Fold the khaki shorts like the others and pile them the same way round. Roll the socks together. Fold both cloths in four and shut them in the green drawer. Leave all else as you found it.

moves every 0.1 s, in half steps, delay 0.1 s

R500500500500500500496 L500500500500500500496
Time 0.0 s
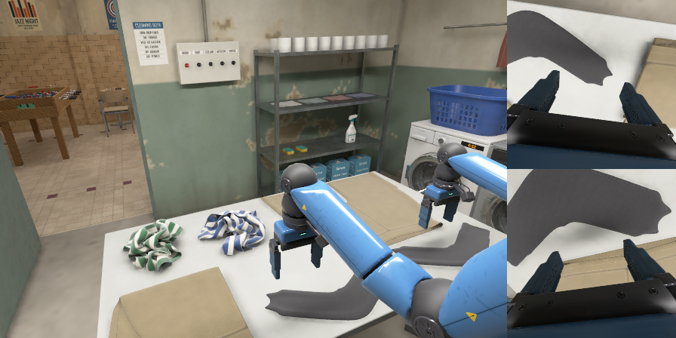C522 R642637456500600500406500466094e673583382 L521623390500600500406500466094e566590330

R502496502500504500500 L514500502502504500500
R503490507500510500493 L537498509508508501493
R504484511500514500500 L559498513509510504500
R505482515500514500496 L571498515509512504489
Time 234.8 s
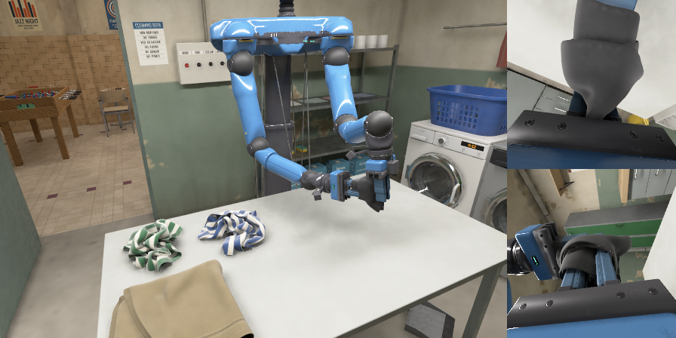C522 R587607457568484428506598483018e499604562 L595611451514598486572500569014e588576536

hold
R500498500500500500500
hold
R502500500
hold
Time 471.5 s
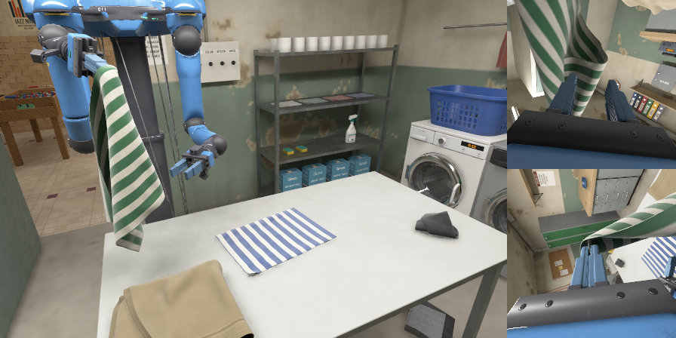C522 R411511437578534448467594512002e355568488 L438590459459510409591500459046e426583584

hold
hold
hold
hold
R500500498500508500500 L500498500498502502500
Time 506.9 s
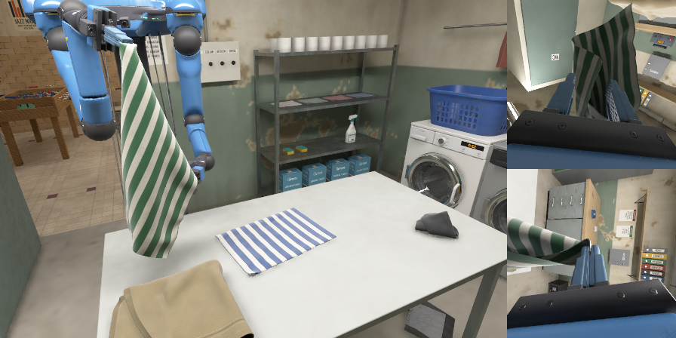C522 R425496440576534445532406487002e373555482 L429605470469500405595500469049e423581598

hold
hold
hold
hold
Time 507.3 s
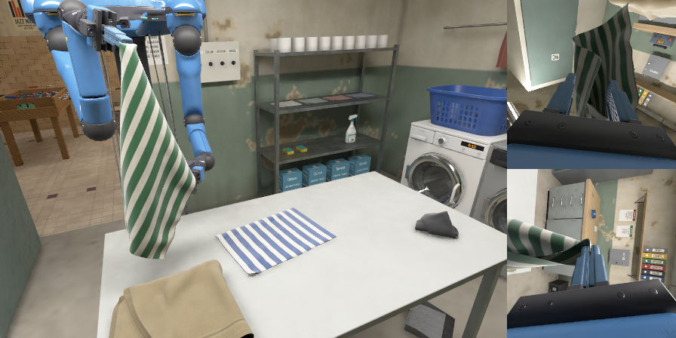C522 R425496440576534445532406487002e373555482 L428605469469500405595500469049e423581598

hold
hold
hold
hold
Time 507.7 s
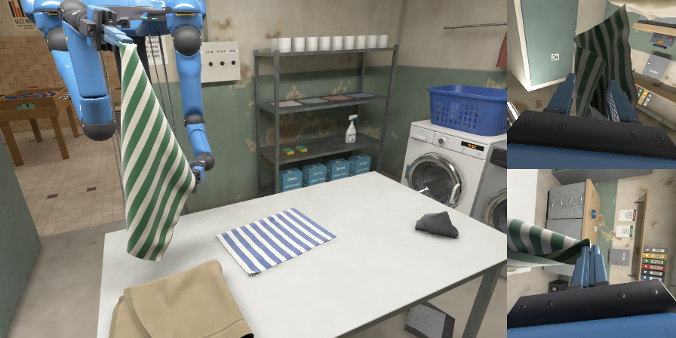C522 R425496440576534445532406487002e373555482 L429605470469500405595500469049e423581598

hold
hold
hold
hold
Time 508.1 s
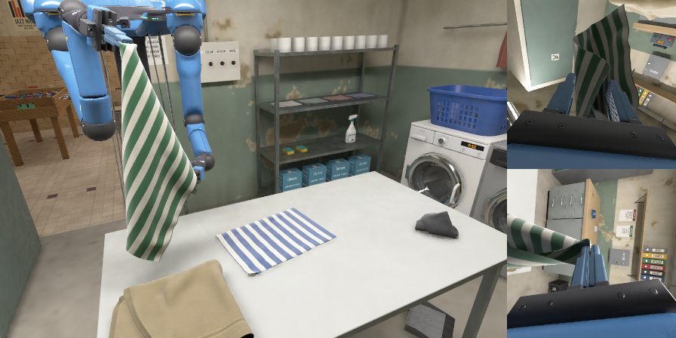C522 R425496440576534445532406487002e373555482 L429605470469500405595500469049e423581598

hold
hold
hold
hold
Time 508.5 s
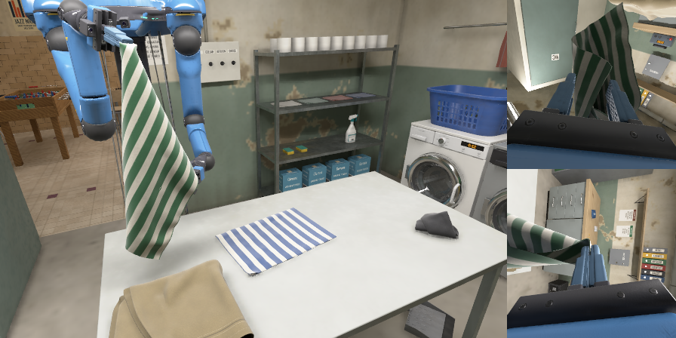C522 R425496440576534445532406487002e373555482 L429605470469500405595500469049e423581598

hold
hold
hold
hold
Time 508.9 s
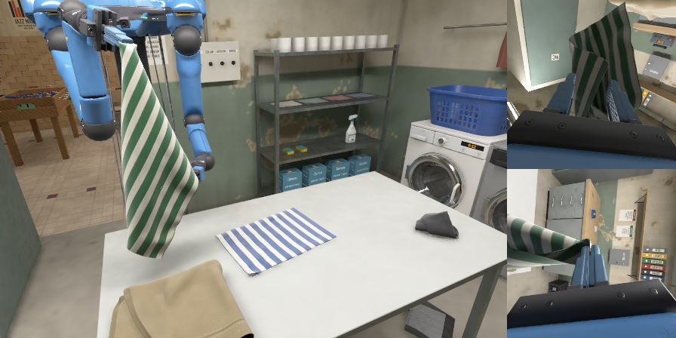C522 R425496440576534445532406487002e373555482 L429605470469500405595500469049e423581598

hold
hold
hold
hold
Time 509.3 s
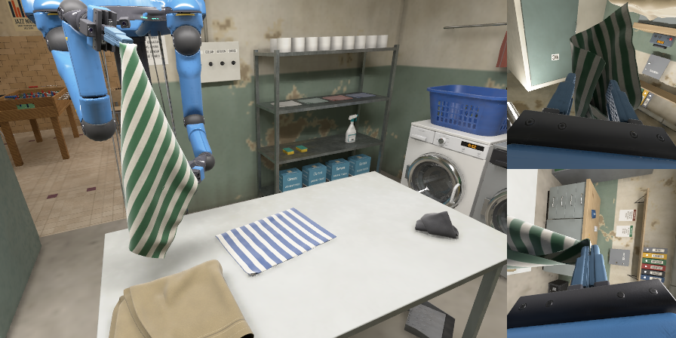C522 R425496440576534445532406487002e373555482 L429605470469500405595500469049e423581598

hold
hold
hold
hold
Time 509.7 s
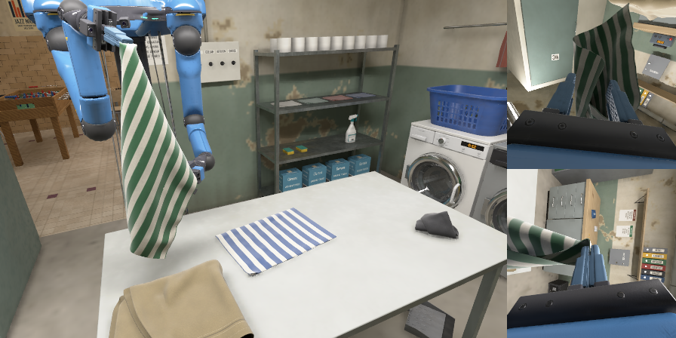C522 R425496440576534445532406487002e373555482 L429605470469500405595500469049e423581598

hold
hold
hold
hold
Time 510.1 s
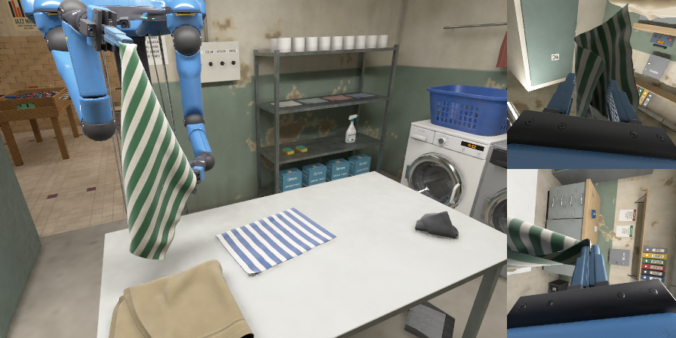C522 R425496440576534445532406487002e373555482 L429605470469500405595500469049e423581598

hold
hold
hold
hold
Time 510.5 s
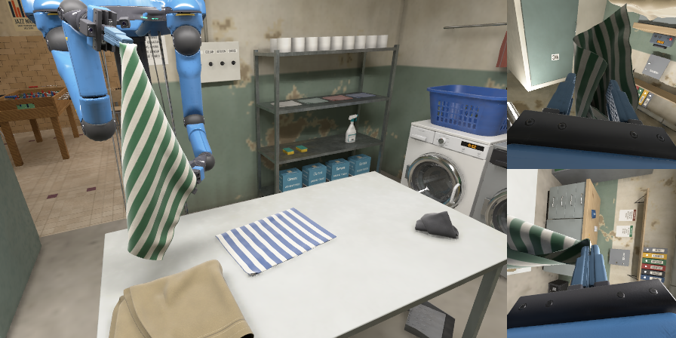C522 R425496440576534445532406487002e373555482 L429605470469500405595500469049e423581598

hold
hold
hold
hold
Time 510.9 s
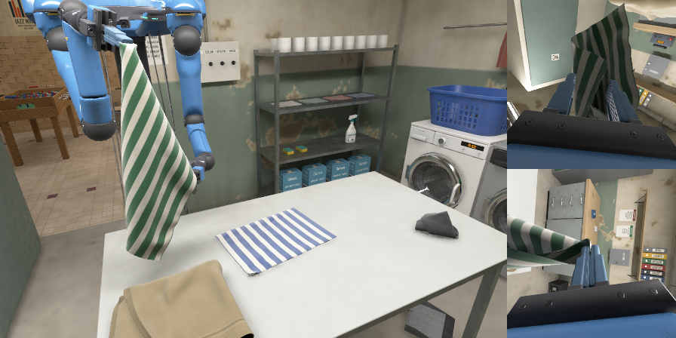C522 R425496440576534445532406487002e373555482 L429605470469500405595500469049e423581598

hold
hold
hold
L502500488500504500500
L504502476500510500500
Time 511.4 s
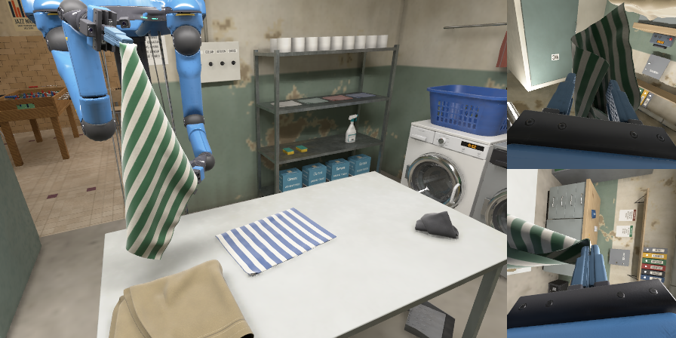C522 R425496440576534445532406487002e373555482 L428605469468500405595500468049e423581598

L506504467500514500500
L505504462500514500497
L505502460500514498500
L505502462502514500500
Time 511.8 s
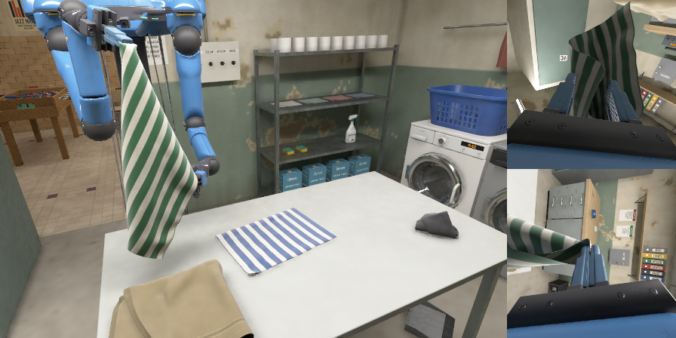C522 R425496440576534445532406487002e373555482 L430606462459500409591500459049e426583588

L500502464502510500500
L494500464500504500494
L484498465500502500500
L478498466500502500496
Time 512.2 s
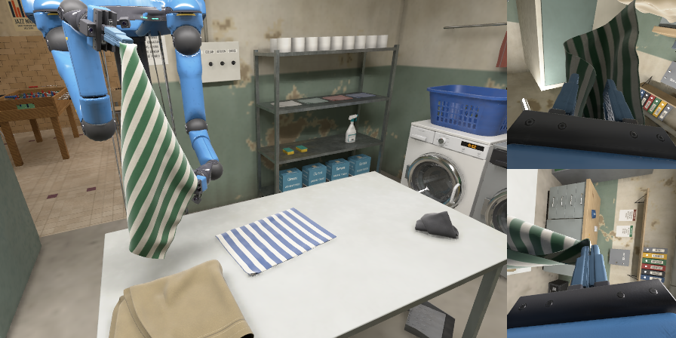C522 R425496440576534445532406487002e373555482 L429606453453500412588500453040e430584578

L479500468
L484500475
L490500488
hold
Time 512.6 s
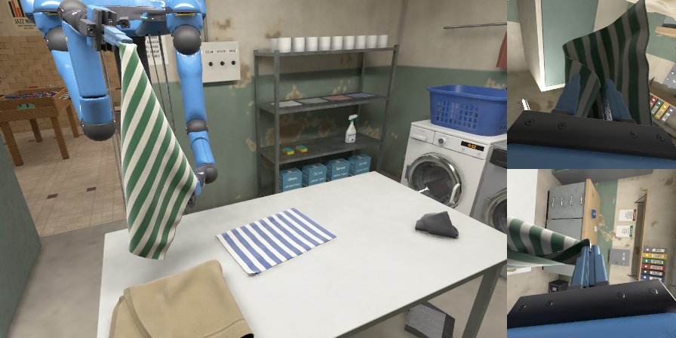C522 R425496440576534445532406487002e373555482 L425606447453500412588500453036e431584572

hold
hold
hold
hold
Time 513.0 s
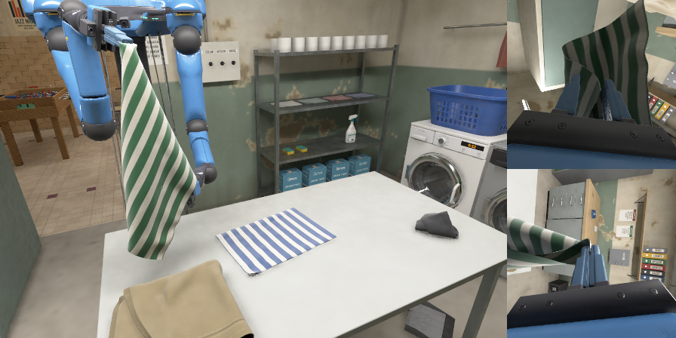C522 R425496440576534445532406487002e373555482 L425606447453500412588500453036e431584572

hold
hold
hold
hold
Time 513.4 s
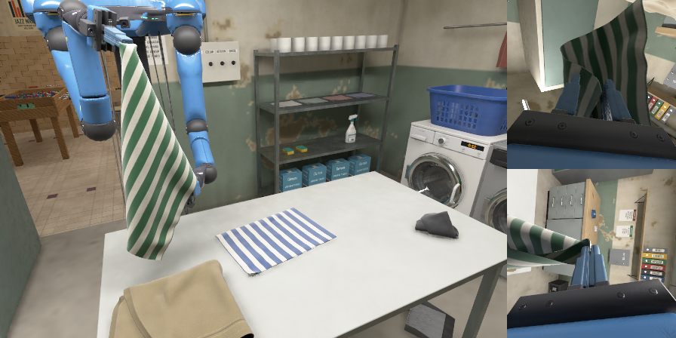C522 R425496440576534445532406487002e373555482 L425606447453500412588500453036e431584572

hold
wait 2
L502500500500500500490
L504498501500500500478
L506498499
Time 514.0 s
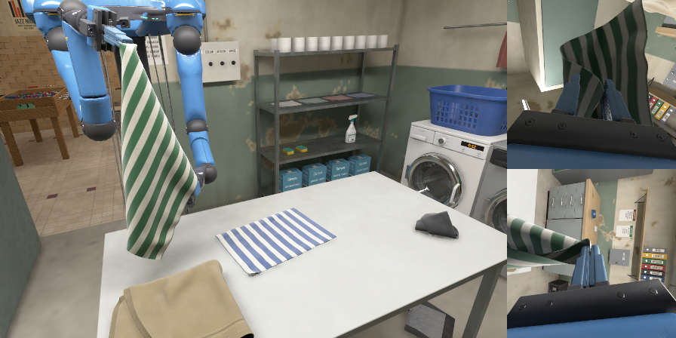C522 R425496440576534445532406487002e373555482 L425606447453500412588500453036e431584572

L506500501500500498471
L504500501
hold
hold
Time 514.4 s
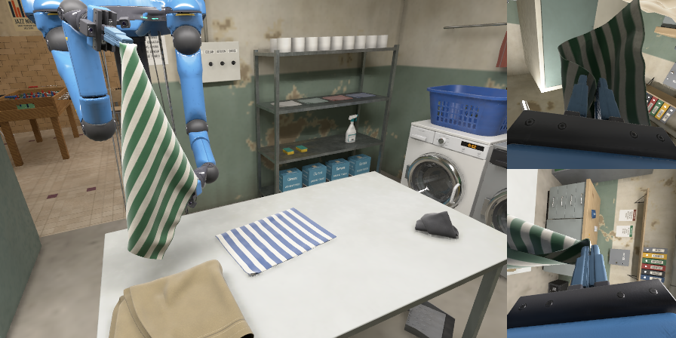C522 R425496440576534445532406487002e373555482 L426606447453500412588500453010e432584572

hold
hold
hold
hold
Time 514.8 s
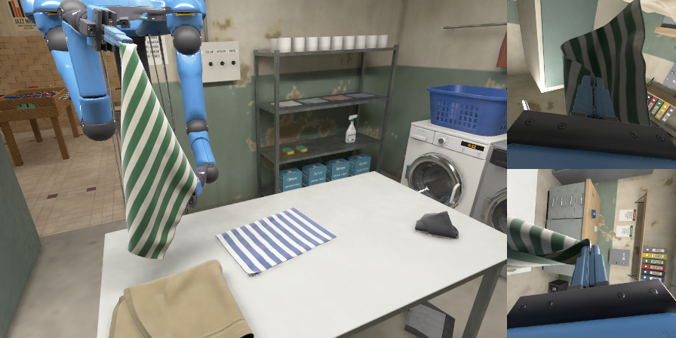C522 R425496440576534445532406487002e373555482 L426606447453500412588500453007e432584572

hold
hold
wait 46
R492498497507504493500 L511494504501498492500
R483498491515508486500 L521490508505498485500
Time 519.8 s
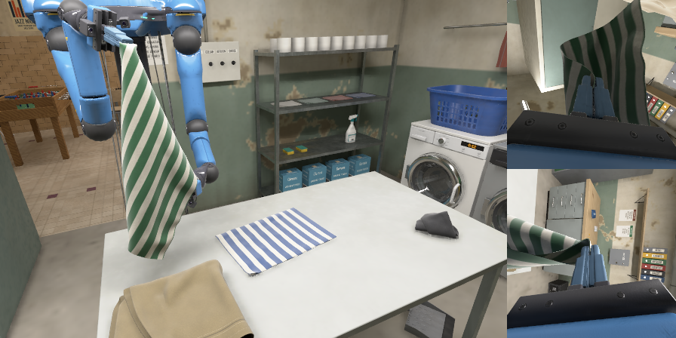C522 R425496440576534445532406487002e373555482 L426606447453500412588500453007e432584572

R478498486517510485500 L527488511507498481500
R475498483517510485500 L530484512505498481500
R471498483517512483500 L534480514505498481500
R469498482517512483500 L536480513505498481500
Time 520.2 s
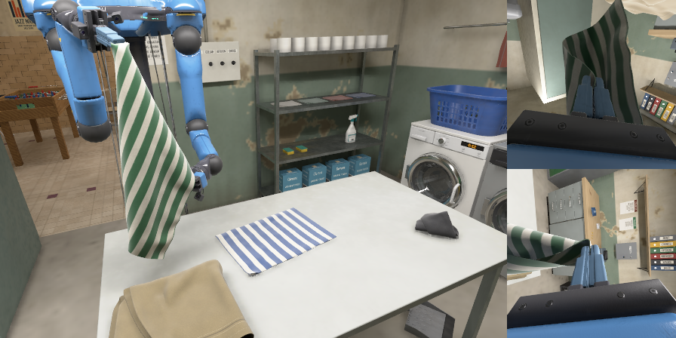C522 R420496437576533443521406473002e369556480 L432603449455510411588490454007e431584575

R469498482517510483500 L538478513505498481500
R469498480517510483500 L538476515505500481500
R469498480519512485500 L536476513505500481500
R471498483519512485500 L537474511505498481500
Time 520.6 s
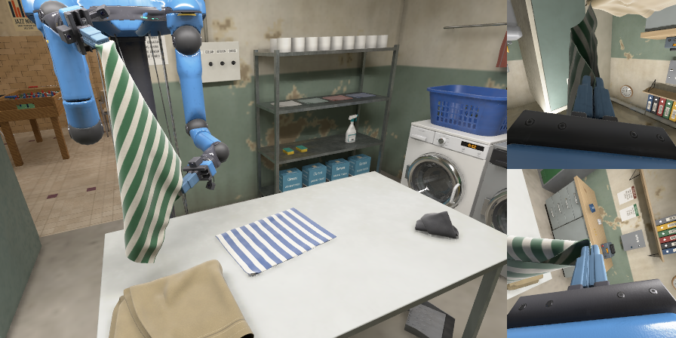C522 R413495433575530441505409459002e363557477 L440599452458521412586478454007e431584576

R473500483519510485500 L537470511505498481500
R473502483519508485500 L537466511505498481500
R473502483519508485500 L539462509505498481500
R473504483521510485500 L539460507505498481500
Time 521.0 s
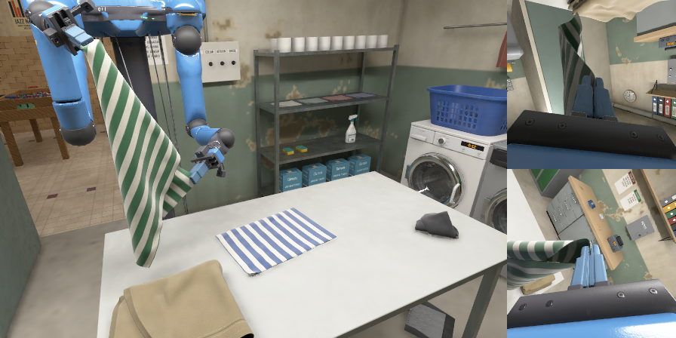C522 R407496429574531440491416446002e358557475 L449592455463530412583468454006e431584575

R473506481521510485500 L540458505505498481500
R473506481521508485500 L538458505505500481500
R473506483519508485500 L536458504505498481500
R472508485519510485500 L532460504505498481500
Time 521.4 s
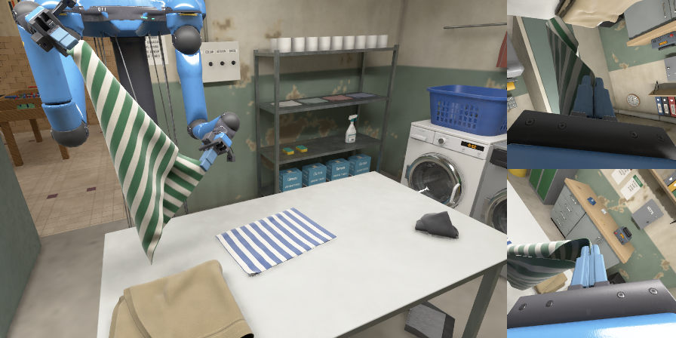C522 R401497424573532440478427435002e353557473 L458583456469539413577457453006e434583571

R472510485521510485500 L526462503505498481500
R472510487521508487500 L522464504505498481500
R472516487522508490500 L518466503505498481500
R472522487524510490500 L516468503505500481500
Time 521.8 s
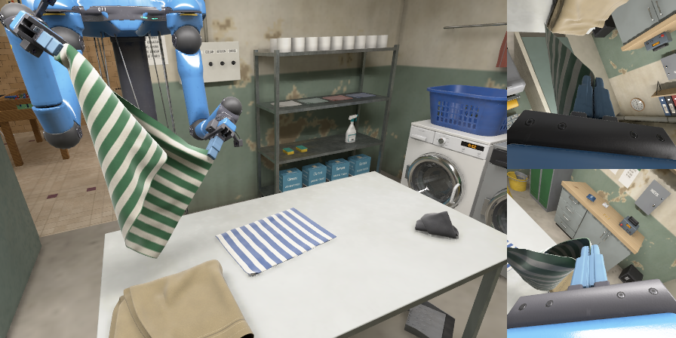C522 R395499421573533440466441426002e348558472 L464574457477547415571448453006e437583566

R472528487524510490500 L516468503505500483500
R472532487522508492500 L514470502505498483500
R472538489522508492500 L512470502505498481500
R472540489524508490500 L512470502505498481500
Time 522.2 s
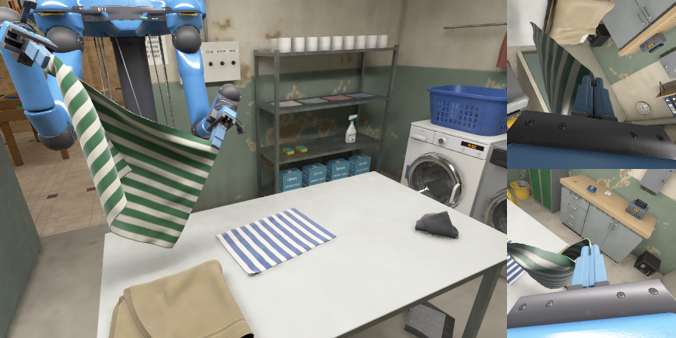C522 R388505418571539441457458420002e343560473 L468568457485553417564440451006e440582561

R472542489524510490500 L510472502505498483500
R472542489522510492500 L508474499505498483500
R473542489522508492500 L506474499505498481500
R473542489524508492500 L504476499507500481500
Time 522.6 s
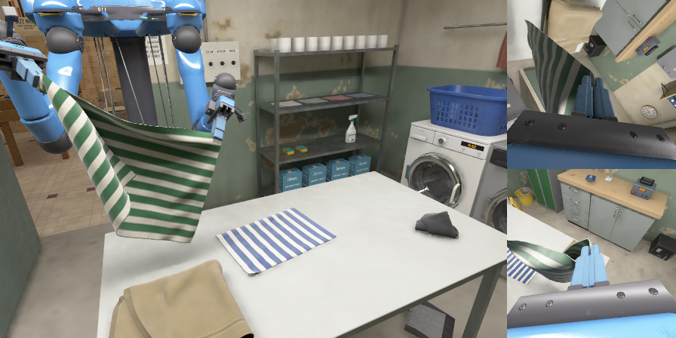C522 R382515415570544444449476417002e338564477 L470561457494558419555434449006e443580556

R470546487524510492500 L499474496505500483500
R468550486522510492500 L493474493505498483500
R468554486522510492500 L490476490505498483500
R468556486521510494500 L484476489505498483500
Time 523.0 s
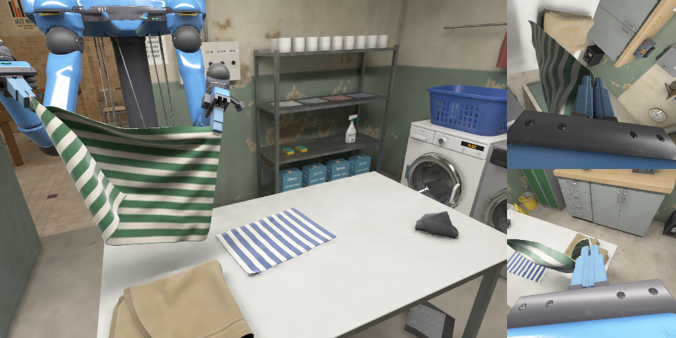C522 R376525412570549447442494418002e333567481 L470556456504562421546429446006e443579551

R470556488521510494500 L480476488505498483500
R470556488521510494500 L480478488505500483500
R472552489521512494500 L482480487505500483500
R475546490520512491500 L484482489505498483500
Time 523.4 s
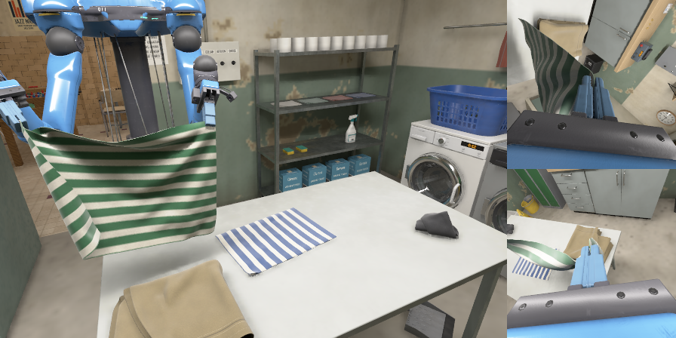C522 R369538409568554451437511424002e330570486 L466551454513564424537426444006e442577544

R481538491522510492500 L487484492505498483500
R485526493519508493500 L491488494505498485500
R492512499511506496500 L496494497502500490500
L500498500
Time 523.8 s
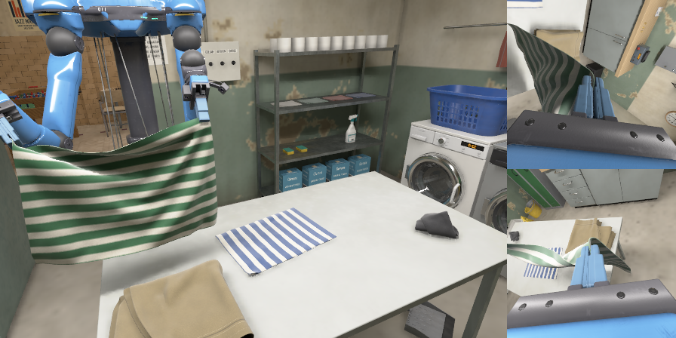C522 R364547407568557455432527432002e328572488 L463547452522564427528424441006e439575539

hold
L500498502500500500500
hold
L500500500
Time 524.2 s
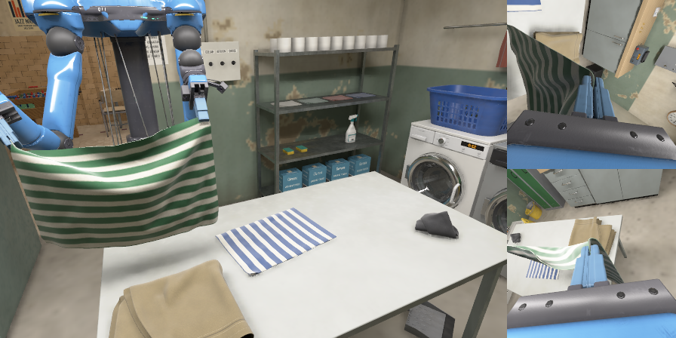C522 R364547407568558454431528433002e328572489 L463547452523564427526423441006e439575539

hold
R500500500
hold
hold
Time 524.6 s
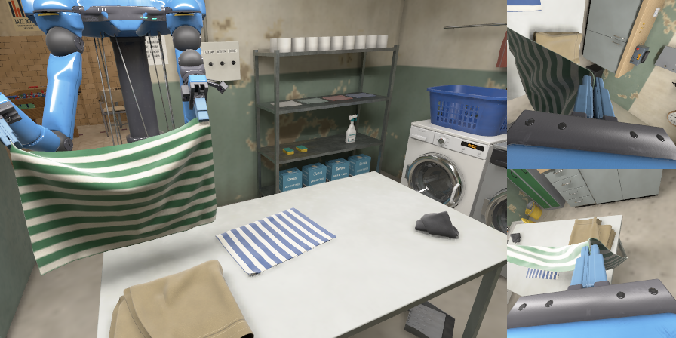C522 R364547407568557454431528433002e328572489 L463547451523564427526423441006e439575539

hold
hold
hold
hold
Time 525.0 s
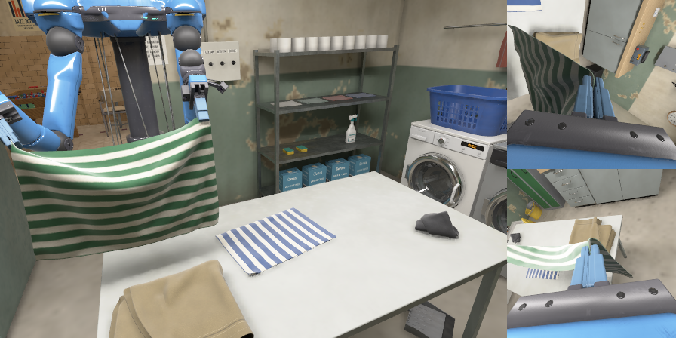C522 R364547407568557454431528433002e328572489 L463547452523564427526423441006e439575539

hold
hold
hold
hold
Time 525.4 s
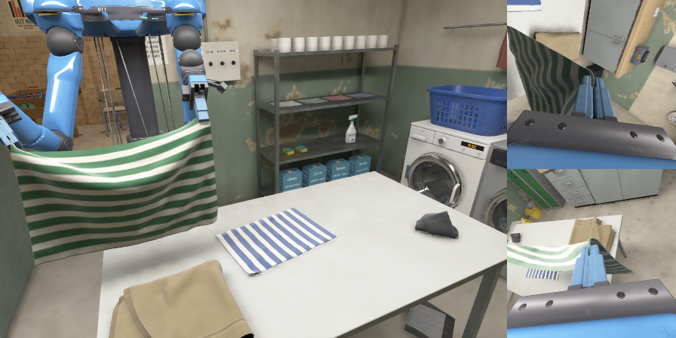C522 R364547407568557454431528433002e328572489 L463547452523564427526423441006e439575539

hold
hold
hold
hold
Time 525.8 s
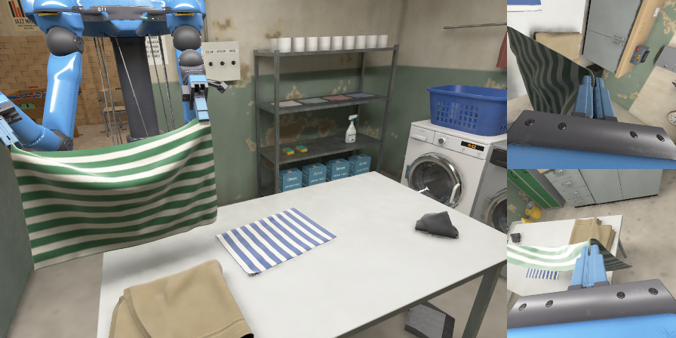C522 R364547407568557454431528433002e328572489 L463547452523564427526423441006e439575539

hold
hold
hold
hold
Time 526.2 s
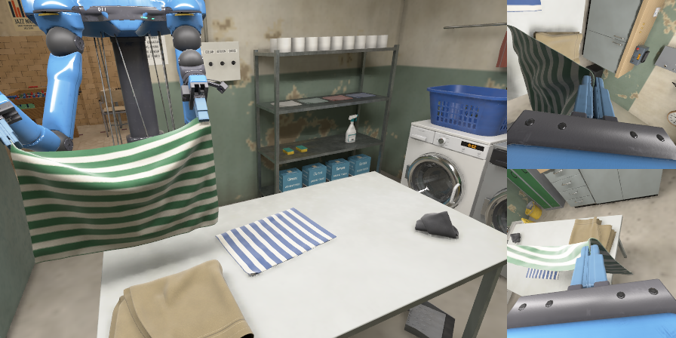C522 R364547407568557454431528433002e328572489 L463547452523564427526423441006e439575539

hold
hold
hold
hold
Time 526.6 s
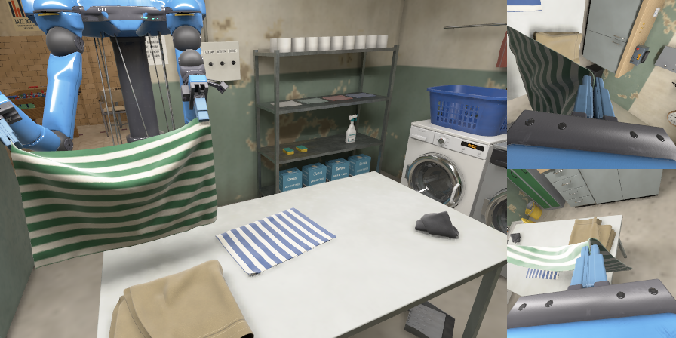C522 R364547407568557454431528433002e328572489 L463547452523564427526423441006e439575539

hold
hold
hold
hold
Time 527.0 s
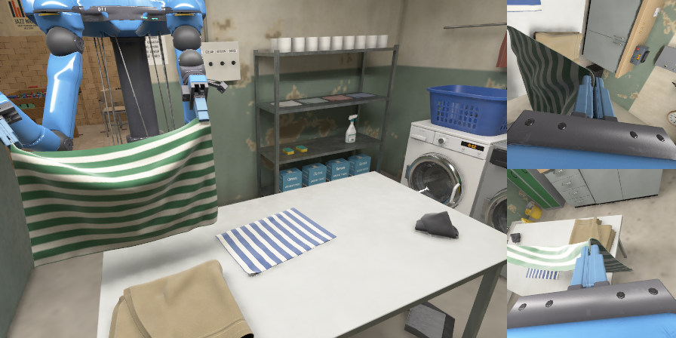C522 R364547407568557454431528433002e328572489 L463547452523564427526423441006e439575539

hold
hold
B500501500
B500504500
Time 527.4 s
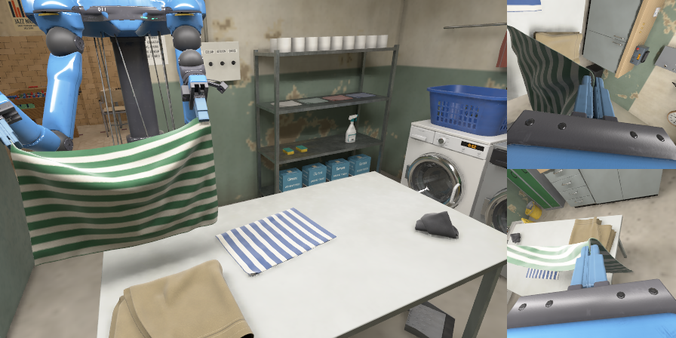C522 R364547407568557454431528433002e328572489 L463547452523564427526423441006e439575539

B499508500
B498512500
B498516500
B498520500
